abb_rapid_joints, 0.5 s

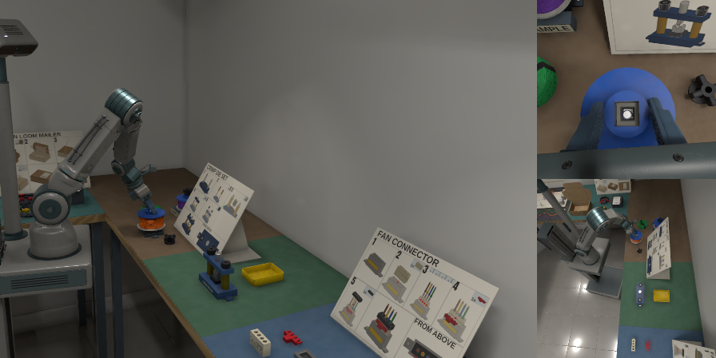R joints 2 34 59 132 -94 43 -65, 407 299 955, 47 13 -87, 25 -97 -1, 49. Torso joints 549. Camera 164 -1706 1670, 33 90 -28, 94 -33 5
MoveAbsJ [1.9,34.4,59.4,132.4,-94.4,43.1,-65.2], vmax, fine, tool0;
g_MoveTo 48.5;
Set_torso [549.4];

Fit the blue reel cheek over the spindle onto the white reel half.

MoveAbsJ [0.9,35.8,58.2,132.6,-96.7,43.6,-63.2], vmax, fine, tool0;
g_MoveTo 37.6;
